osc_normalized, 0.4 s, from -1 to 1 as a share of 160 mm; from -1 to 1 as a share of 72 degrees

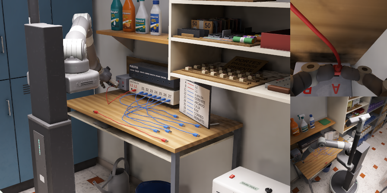R 675 499 856, 69 6 -73, -5 100 4, 8, tips 0 -18 158, 30 96 176, 0 13 159, -30 100 174. Camera -932 -1673 1544, 63 72 -27, 75 -66 0

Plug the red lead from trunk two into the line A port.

[0.023, -0.004, 0.003, 0.004, 0.005, 0.006, 1.00, 0.000, 0.000, 0.000, 0.000, 0.000, 0.000, 0.000, 0.000, 0.000, 0.000, 0.000, 0.000]
